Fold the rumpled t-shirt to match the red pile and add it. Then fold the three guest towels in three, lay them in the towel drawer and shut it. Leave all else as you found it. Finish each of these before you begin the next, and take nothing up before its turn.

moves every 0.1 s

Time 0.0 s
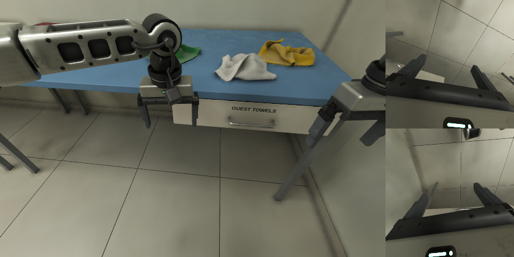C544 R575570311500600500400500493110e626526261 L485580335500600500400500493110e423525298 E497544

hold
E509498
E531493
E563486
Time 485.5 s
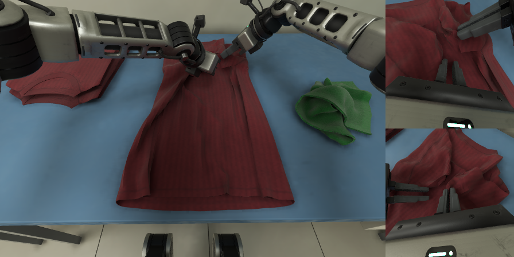C553 R525580391442574534550500587004e580535305 L513586379539571558583500444013e436527306 E500552

L500505500
hold
hold
hold
R500500500500500500508
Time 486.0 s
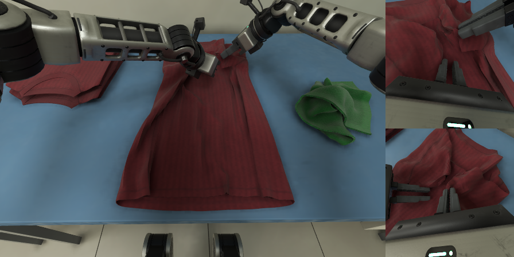C553 R525580391442574534550500587004e580535305 L513587379539571559583500444013e436528306 E500552

hold
R500500501500500500508
hold
R500497501
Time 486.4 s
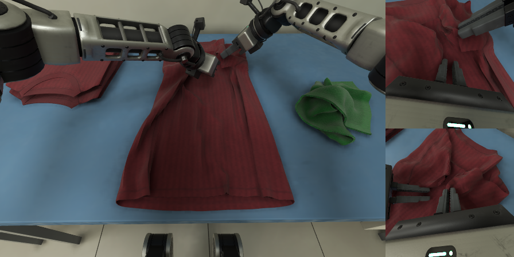C553 R525580391442574534550500587005e580535305 L513587379539571559583500444013e436528306 E500552

R501493501
R501491502
R501491502
R501491502
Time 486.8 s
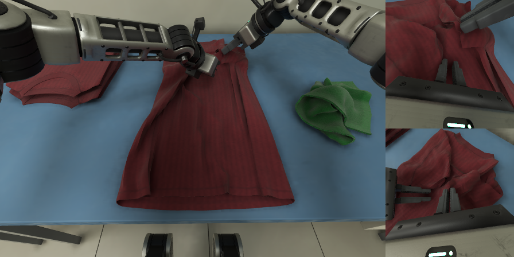C553 R525576392442574534550500587005e579533305 L513587379539571559583500444013e436528306 E500552

R501491503
R501492503
R501493502
R501495501
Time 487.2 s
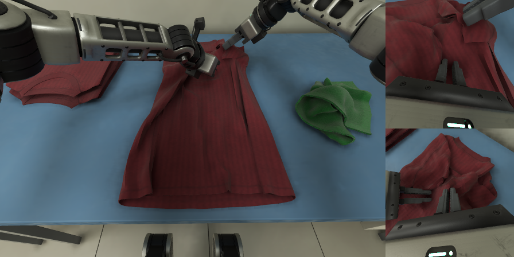C553 R526573393442574533550500587005e578532305 L513587379540571559583500444013e436528306 E500552

hold
hold
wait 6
R501498502
R502496503500501500500
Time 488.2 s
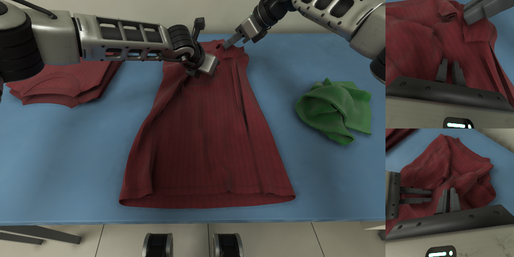C553 R526572393442574533550500587005e577531306 L513587379540571559583500444013e436528306 E500552

R502494503500502500509
R503495503
R503495503
R502495503500501500500
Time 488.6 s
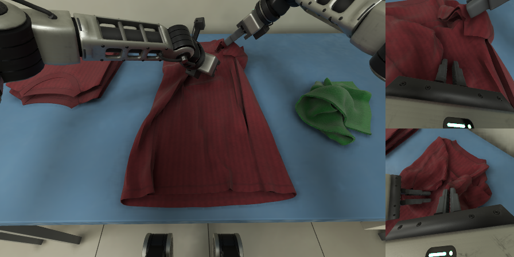C553 R527570395443574535552500586005e577530306 L513587379539571559583500444013e436528306 E500552

R501495503500501500509
R501495503500501500500
R501497502
hold
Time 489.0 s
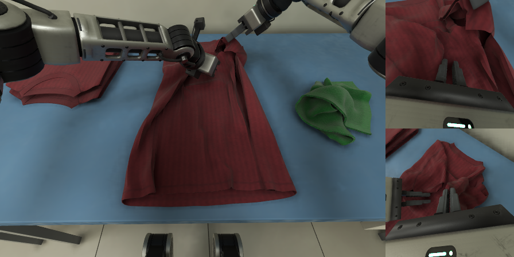C553 R527568396443574535553500585005e576529306 L513587379539571559583500444013e436528306 E500552

hold
hold
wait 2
R500500500500500500490
R502500500
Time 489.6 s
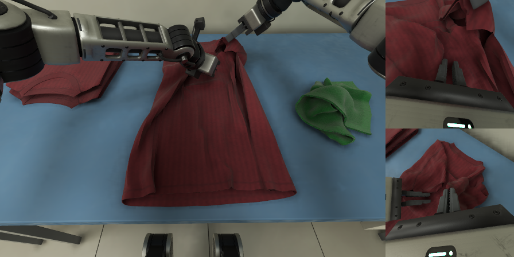C553 R528568396443574535553500585003e576529306 L513587379539571559583500444013e436528306 E500552

R513498499500502500500
R525496497500504500500
R531495497500504500500
R531496497500503500500
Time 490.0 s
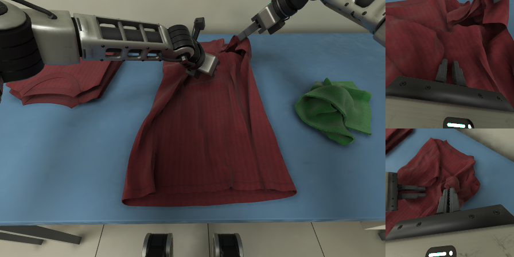C553 R538566395445574538557500582003e583528304 L513587379539571559583500444013e436528306 E500552

R530496497500503500500
R530496497500504500500
R528498497500504500500
R525500497500503500500
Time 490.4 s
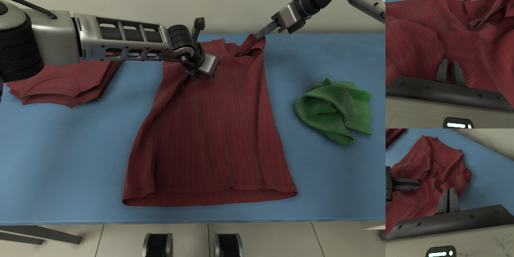C553 R551565394447574541562500579003e591528300 L513587379540571559583500444013e436528306 E500552

R525501498499503500500
R524501498499503500500
R524501498500503500500
R523501497500503500500
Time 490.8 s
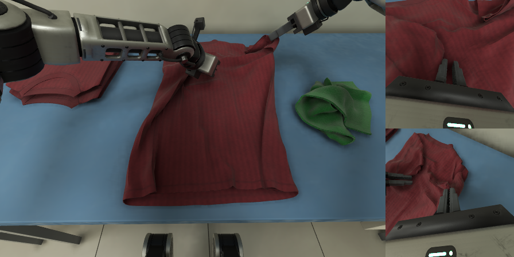C553 R562565393449574543565500576003e596528298 L513587379540571559583500444013e436528306 E500552

R514501498
hold
hold
hold
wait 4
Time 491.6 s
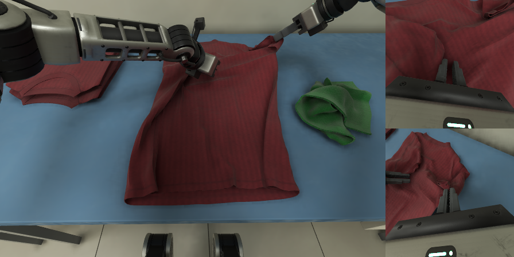C553 R564565392449574544566500576003e598529297 L513587379540571559583500444013e436528306 E500552

R487495501500501500500
R473489501500502500500e498489500
R468487500501503499500
R470488500
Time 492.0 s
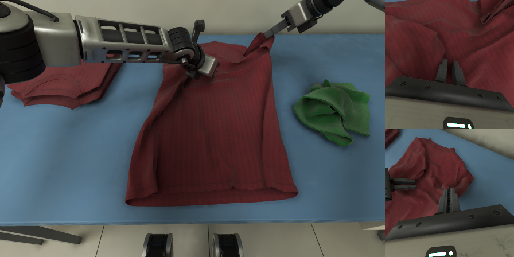C552 R555563392451574545568500574003e597526297 L513589379539571559583500444013e436529306 E500552

R470493500500502500500 L499499500
R469495501500503501500 L499495499
R469496500 L499492499
R470497500500502500500 L497490498
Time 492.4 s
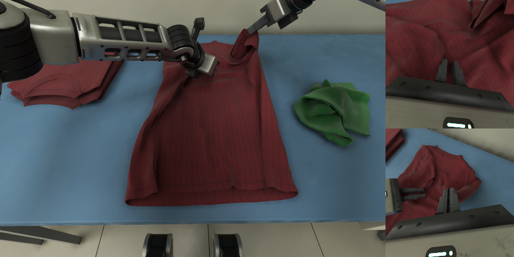C553 R541560392452574547570500572003e593524299 L513587378539571559583500444013e435528305 E500552

R473500500500502500500 L487486495500498500500
R478504499500502500500 L476481492500496500500
R480506499501503501500 L471479491499495500500
R480506499501503501500 L471479490499495500500e475482491
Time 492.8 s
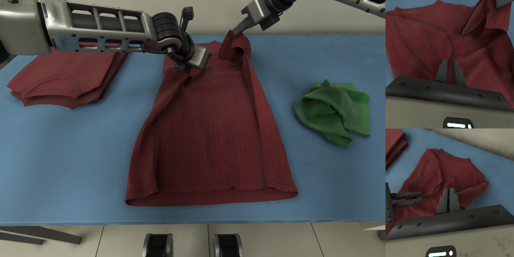C553 R531561392453574549573500569003e590523301 L504579375536571560586500448013e426522303 E500552

R480506499e491498504 L471479490499495501500
R480506499500502500500e490495504 L471480490499494501507
R480508499501503501500e491498505 L471484491499494500500
R481513499501503501500 L471488491498494501507
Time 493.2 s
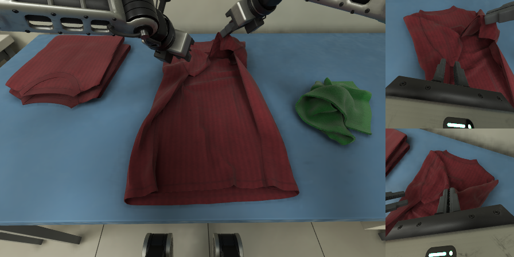C553 R522563391455573551575500566003e586521302 L491569370531572562590500456020e415514298 E500552

R482514499 L470489491498494501500
R482514499500502500500 L470489491498494501506
R481513499501503500500 L470489492499494501500
R481514499501503501500 L471490491499494501500
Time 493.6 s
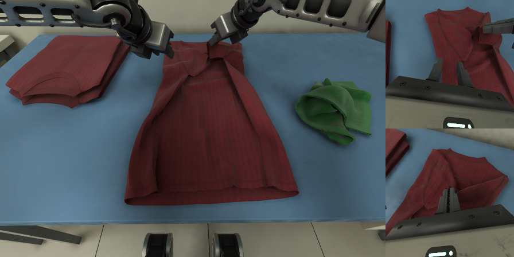C553 R513570390456572553577500564003e581523304 L478565366524574563594500465034e406511292 E500552

R482517499501503501500 L471492492498494501500
R483521499501503500500 L472494494497495500500e485493486
R482522499501503501500 L473495495497495500500e486495487
R484520499501503501500 L474495495498495501500e487498488
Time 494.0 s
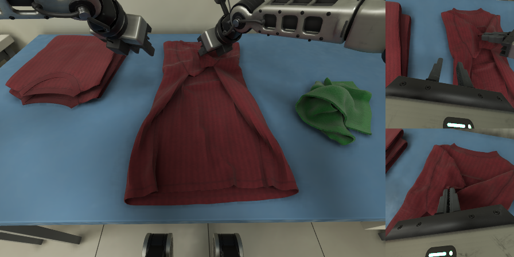C553 R505578390458571556580500560003e575525306 L465561363518576563596499473034e398509285 E500552

R490512499 L484497497499497501500
R496504500500501500500
hold
hold
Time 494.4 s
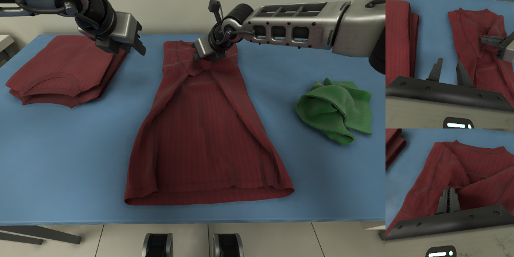C553 R502581390459571557581500559003e573526307 L461560362516577562597500475034e396509283 E500552

R501500500
hold
R501500500
R501500500
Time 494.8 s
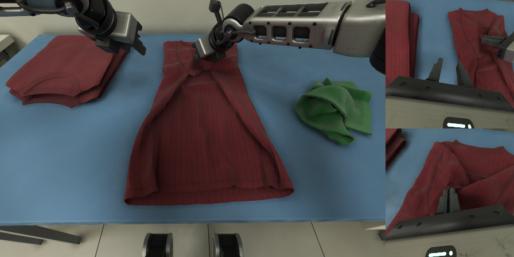C553 R503581390459571557581500559003e573526307 L461560362516577562597500475034e396509283 E500552

hold
hold
hold
R489501499501500501500
R478502498
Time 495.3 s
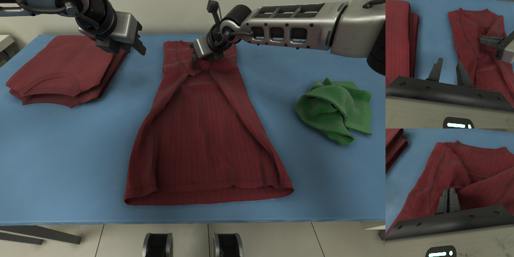C553 R500582389458570558581500559003e572526307 L461560362516577562597500475034e396509283 E500552

R480504498
R489505499
R492506500 L500500500
R493506500
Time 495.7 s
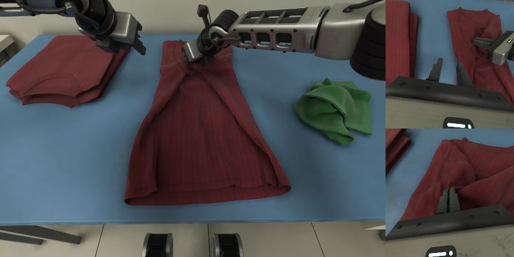C553 R494584389458570558581500559003e567527308 L461560362516577562597500475034e396509283 E500552

R495504500
hold
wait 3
R499500500
hold
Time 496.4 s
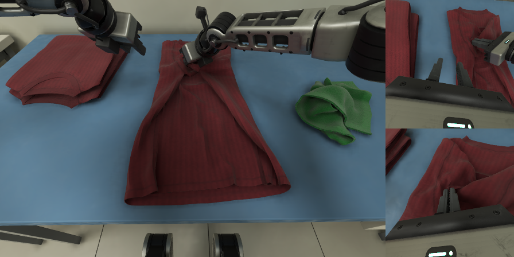C553 R493584389458570558581500559003e566528308 L461561362516577562597500475034e396509283 E500552

hold
hold
R500500500500500500510
R500500500500500500507
hold
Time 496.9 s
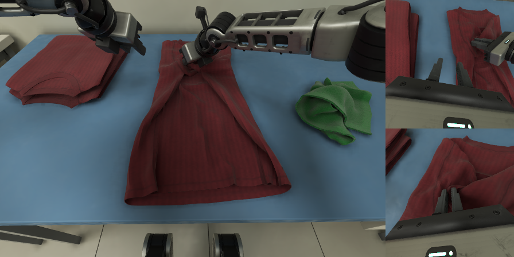C553 R493584389458570558581500559010e566528308 L461561362516577562597500475034e396509283 E500552

hold
R500500500500500500510
hold
hold
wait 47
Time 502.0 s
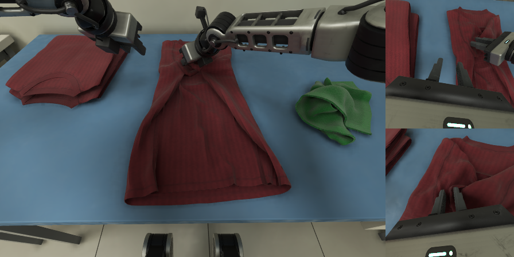C553 R493584389458570558581500559020e566528308 L461561362516577562597500475034e396509283 E500552

R500500500500500500510
hold
hold
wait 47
R500498500
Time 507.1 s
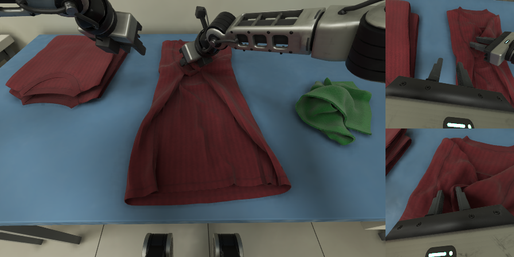C553 R493584389458570558581500559030e566528308 L461561362516577562597500475034e396509283 E500552

R502486498500502500500
R506475494499504499500
R519475488498506498500e517473495
R531482483497508499500
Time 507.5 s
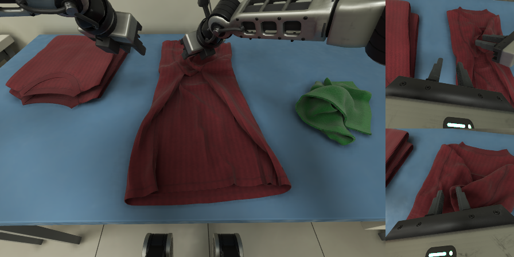C553 R497576386462571559584500554030e571521307 L461561362516577562597500475034e396509283 E500552

R537485480497508499500
R537486479496508499503
R537486480496508498500
R538486480497508498500
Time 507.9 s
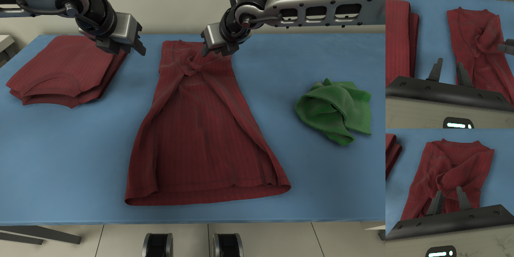C553 R514569377471574560590500543033e585513301 L461561362516577562597500475034e396509283 E500552

R538486479497508499500e528485481
R537485479496508499500
R537485479496508498500
R535486481497508498500
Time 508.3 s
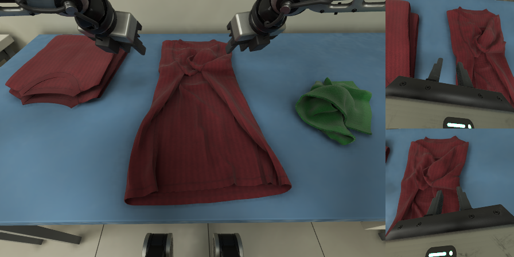C553 R528563370479577560594500533033e598506292 L461560362516577562597500475034e396509283 E500552

R522492489498505499500
R507498496
hold
hold
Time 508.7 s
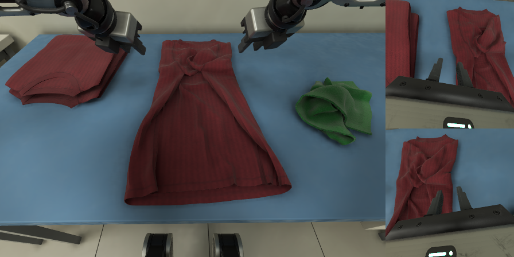C553 R536560365483579559596500527033e602505289 L461560362516577562597500475034e396509283 E500552

B498500500
B491500500
R500500500 B477500500
B462500500
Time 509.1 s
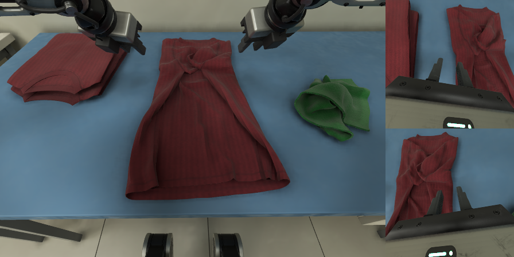C553 R536561365483579559596500527033e601505288 L461561362516577562597500475034e396509283 E500552

B452500500
B447500500
B448500500
B454500500
